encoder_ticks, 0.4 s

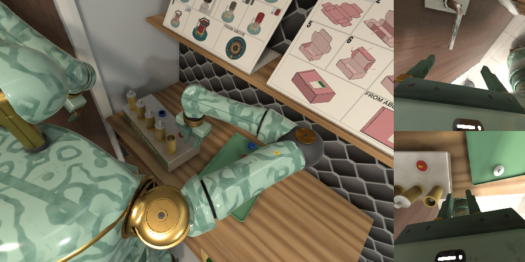R joints 118 50 -105 128 129 -99 125, 389 -192 187, 0 0 -100, -31 -95 0, 30. L joints 160 21 -131 138 156 -108 103, 310 251 283, 2 67 -74, -25 -72 -65, 110. Torso joints 288. Base. Camera -32 -308 772, 63 15 -76, 32 -94 8
3385,2617,857,3505,3519,920,3466,30,3863,2282,554,3619,3825,814,3221,110,288,0,0,2048

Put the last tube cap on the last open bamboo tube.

3335,2850,824,3592,3433,900,3333,30,3863,2282,554,3619,3825,814,3221,110,288,0,0,2048
